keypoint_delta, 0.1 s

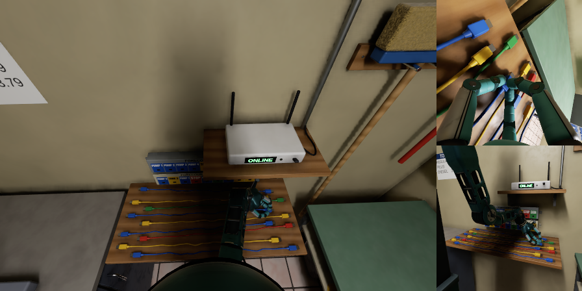R 224 815 372, 73 68 -8, 30 -42 -85, 7, tips 0 -16 152, 3 2 150, -14 8 152. Base. Camera 1732, 0 73 68, 100 0 0

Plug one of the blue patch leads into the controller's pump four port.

R500484500502497493498503506t500506498i499499499m507496497 B500500500
